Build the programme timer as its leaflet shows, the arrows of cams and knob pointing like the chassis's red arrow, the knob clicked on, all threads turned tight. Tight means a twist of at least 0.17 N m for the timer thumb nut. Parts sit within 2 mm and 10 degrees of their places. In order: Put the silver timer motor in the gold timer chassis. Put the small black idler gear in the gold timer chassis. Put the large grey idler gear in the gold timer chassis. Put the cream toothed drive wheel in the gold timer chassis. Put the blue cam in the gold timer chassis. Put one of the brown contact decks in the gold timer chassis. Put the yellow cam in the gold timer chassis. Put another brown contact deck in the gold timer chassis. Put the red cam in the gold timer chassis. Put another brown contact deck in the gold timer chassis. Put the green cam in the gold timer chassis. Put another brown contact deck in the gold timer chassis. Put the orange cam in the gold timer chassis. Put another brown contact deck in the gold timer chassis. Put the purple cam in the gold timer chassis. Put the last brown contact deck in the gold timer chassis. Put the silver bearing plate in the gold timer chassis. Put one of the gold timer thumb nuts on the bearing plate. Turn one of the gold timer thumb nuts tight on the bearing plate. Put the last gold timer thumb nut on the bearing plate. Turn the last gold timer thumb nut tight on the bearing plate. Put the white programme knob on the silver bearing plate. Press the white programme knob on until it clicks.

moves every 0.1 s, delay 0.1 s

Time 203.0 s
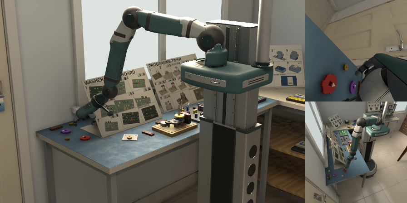C518 R414692760485584552404500472043t515507625i515587626m506543574e477563734

hold
R500511499502498500500
R500522499504497501500t500504500i500496500m500500499
R501530499505496502500t500499500i499500500m500500501
R501532499506495502500t500503500i500496500m500500499
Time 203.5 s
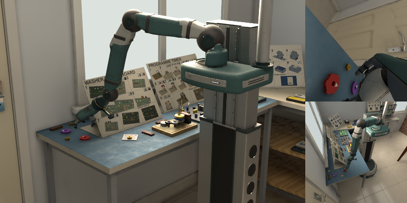C518 R414697760483583554405500470042t515508625i515586626m506543574e476567734

R501529499505496502500t500499500i500501500m500500501
R501523499504497502500
R500512499
R500504500
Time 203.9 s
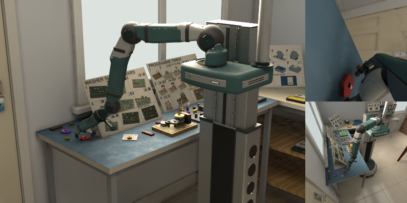C518 R414709760478578559407500464041t515508625i515585626m506543574e475581734

R500500500
hold
Rt500504500i500496500
hold
Ri500496500
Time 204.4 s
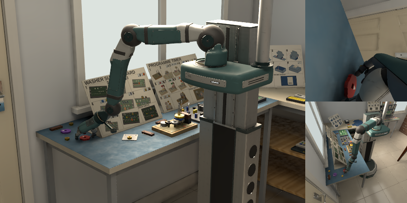C518 R414709760478578559407500464041t515508625i515585626m506543574e475581734

Rt500503500i500495500
Rt500503500i500495500
Rt500503500i500495500
Rt500504500i500495500
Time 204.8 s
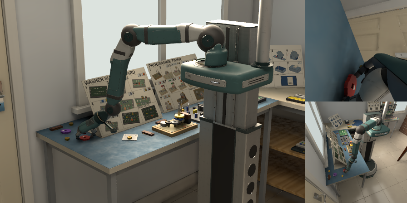C518 R414709760478578559407500464033t515513625i515579626m506543574e475581734

Rt500499500i500499500
Rt500502500i500497500m500500498
R499500501496503499500m500500497
R499499501491507497500t500504499
R498498502487511496500i500497499m500500497
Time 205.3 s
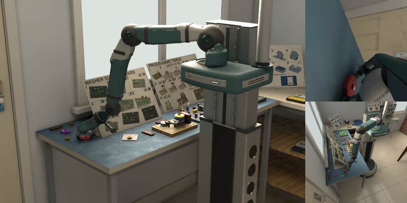C518 R414709760480580556406500467032t515513625i515577626m506543572e475580734

R498498502485513496500t500504499
R498498502484515497500t500504500i500496499
R498498502484517497500
R499499503484517498500
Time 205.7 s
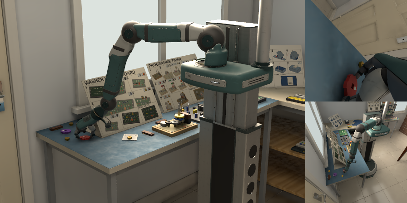C518 R413709760492590542401499484031t515514624i515577625m506543570e475578735

R499499503485518500500
R500499503485518501500
R500499503486518501500
R500500502487518502500
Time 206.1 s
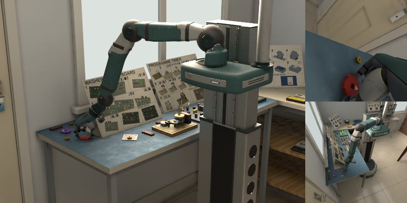C518 R413709761501598521401499510031t515514624i514577625m506543570e476577737

R500500502487518503500
R501500503487519504500
R501500503488518505500
R501500502491514505500
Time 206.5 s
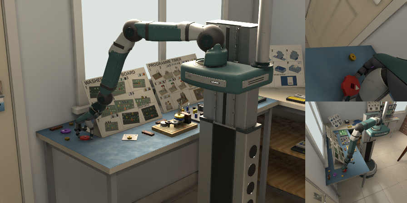C518 R413709761500600501407500537031t515514624i514577625m506543570e477577739

R501500501494510504500
R501500500497505502500
hold
R500500500500500500500
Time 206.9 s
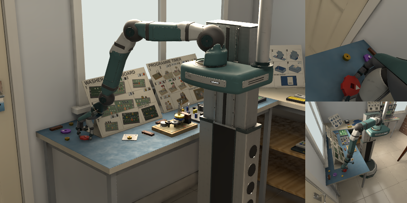C518 R413709761494599491414499551031t515514624i514577625m506543570e477577740

hold
Rt500502500i501497500
Rt500501500i500499500
Rt500499500i500501500
Rt500497500i500503500
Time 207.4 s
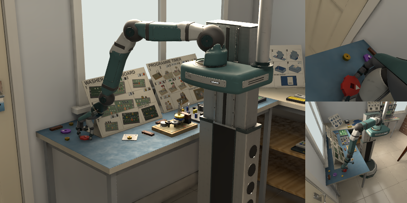C518 R413709761494599491414499551032t515514624i515577625m506543570e477577740

Rt500495500i500505500
Rt500494500i500508500m500500502
Rt500497500i500506500m500500503
Rm500500503
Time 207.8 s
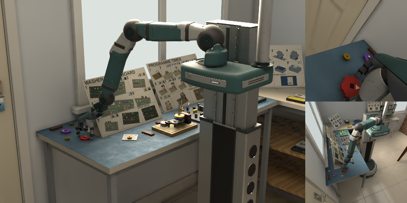C518 R413709761494599491414499551040t515508624i515584625m506543571e477577740

Rm500500502
R499500500503496498500
R499500499506491497500m500500501
R499500498510485495500
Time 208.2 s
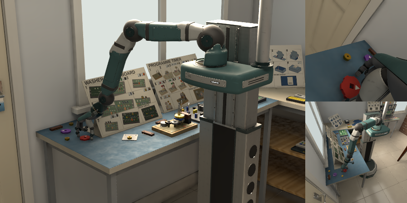C518 R413709761496600494412499547041t515508624i515585625m506543573e477577739

R500500497513480494500
R500500497516476495500
R500500497518475496500
R500501496517477497500
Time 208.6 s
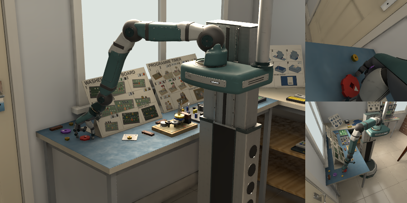C518 R413709761502599514402499519041t515508624i515585625m506543574e477577738

R500501496516480499500
R501501497512485500500
R501500499508490500500
R501500500504495500500
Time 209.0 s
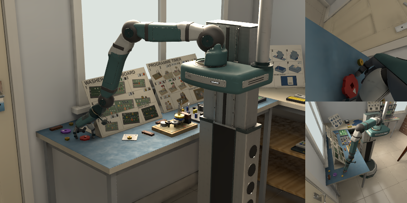C518 R413709760497594535400500492041t515508624i515585625m506543574e476578736

hold
hold
R500500499i500499500
R500501498500500501500t501503500i501496500m500500499
Rt500503500i500497500m500500501
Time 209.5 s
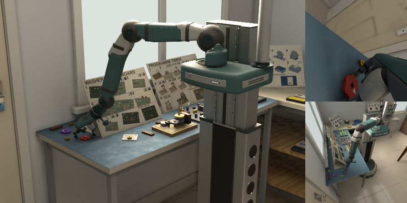C518 R413709760496593537401500489040t515509624i515584625m506543574e476578736

Ri500497500m500500499
Rt500503500i500497500m500500498
Rt500501500i500501500m500501500
Rt500504500i500495500m500500501
Rt500504500i500495500
hold
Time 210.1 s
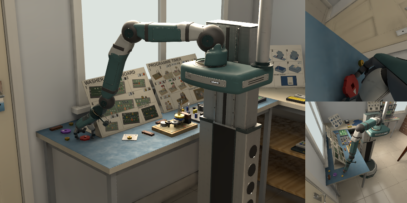C518 R413709760496593537401500489036t515511624i515581625m506544573e476578736

Rt501504500i500495500
Rt501504500i500495500
Rt501504500i500495500
Rt501502500i501498500
Rm500500498
R500500500t501504500i501497500m500500497
R499499501496504499500
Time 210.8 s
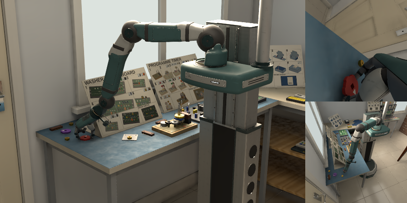C518 R413709760496593537401500489030t515514624i515575626m506543574e476578736

R499499502492509499500m500500498
R499499502488514500500
R500499502486518501500
R500499503485519501500
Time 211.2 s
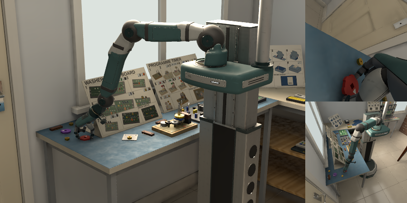C518 R413709760500596527400500501029t515515625i516575626m506543571e476577736

R499499503486519502500
R500499503487519504500
R501500503487520505500
R501500503487520505500
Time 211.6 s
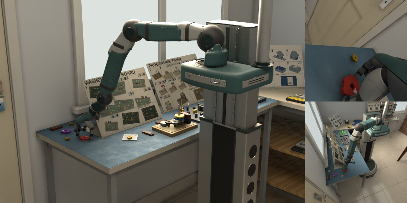C518 R413709760501600506404500529029t515515625i516575626m506543570e477577738

R501500502488518505500
R502500502491515505500
R502501501493511504500
hold
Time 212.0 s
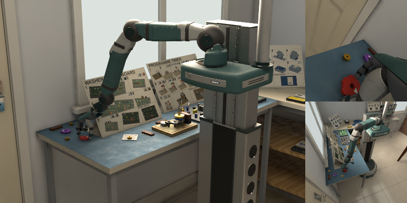C518 R413709761493599489416500554029t515515625i516575626m506543570e477577740

R500500500499502501500
hold
hold
Rt500502500
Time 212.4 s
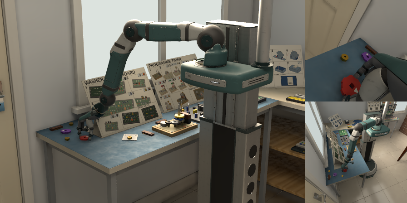C518 R413709761490599487419500558029t515515625i516575626m506543570e477577740

Rt500501500i500499500
Rt500499500i500501500
Rt500497500i500504500
Rt500495500i500505500
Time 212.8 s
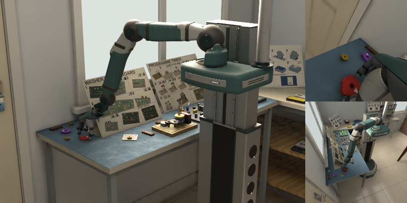C518 R413709761490599487419500558030t515515625i516576626m506543570e477577740

Rt500492500i500510500m500500502
Rt500495500i500507500m500500503
Rt500498500
R500500500501499500500m500500502
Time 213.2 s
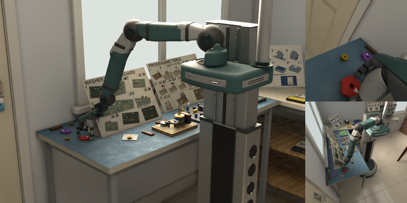C518 R413709761490599487419500558041t515508625i516584626m506543572e477577740

R500500500503495498500
R499500499506490496500
R498499498510484495500
R499500497513479494500
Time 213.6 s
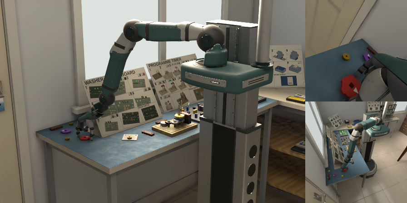C518 R413709761494599491414500552041t515508625i516585626m506543574e477577740

R499500497516476494500
R499500497518474495500
R500500496519474496500
R501501496519475498500
